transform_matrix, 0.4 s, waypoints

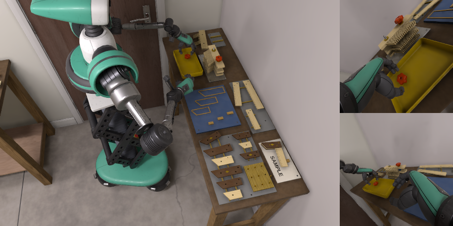R 376 -80 979, 16 82 -54, 98 -7 19, 32, tips 15 23 124, 24 70 126, 6 70 125, -10 41 66, -21 39 59. L 528 187 902, 0 -1 -100, -90 43 0, 49, tips 15 -15 124, 23 -79 126, 7 -79 125, -10 -40 66, -21 -39 60. Base. Camera -41 -978 2033, 20 55 -81, 92 -40 -4
right matrix: -0.124 0.979 0.163 0.376 0.563 -0.066 0.824 -0.080 0.817 0.194 -0.543 0.979; gripper: 0.032; thumb: 0.015 0.023 0.124; index: 0.024 0.070 0.126; middle: 0.006 0.070 0.125; ring: -0.010 0.041 0.066; little: -0.021 0.039 0.059
left matrix: -0.433 -0.901 -0.001 0.528 -0.901 0.433 -0.005 0.187 0.005 -0.002 -1.000 0.902; gripper: 0.049; thumb: 0.015 -0.015 0.124; index: 0.023 -0.079 0.126; middle: 0.007 -0.079 0.125; ring: -0.010 -0.040 0.066; little: -0.021 -0.039 0.060
base: 0.000 0.000 0.000

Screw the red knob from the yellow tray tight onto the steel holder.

right matrix: -0.125 0.979 0.163 0.376 0.562 -0.066 0.825 -0.080 0.818 0.195 -0.542 0.979; thumb: 0.015 0.024 0.124; index: 0.024 0.070 0.125; little: -0.021 0.039 0.060
left matrix: -0.433 -0.901 -0.001 0.530 -0.901 0.433 -0.005 0.186 0.005 -0.001 -1.000 0.900; middle: 0.006 -0.079 0.125; ring: -0.010 -0.040 0.067
